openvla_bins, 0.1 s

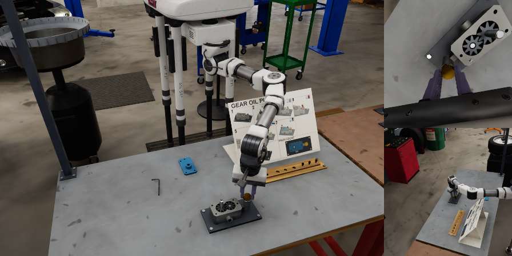R 201 242 1045, 4 83 56, -97 -10 22, 26. Base. Camera 872, -3 -83 -55

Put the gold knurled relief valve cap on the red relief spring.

128 128 128 128 128 128 94 128 128 128
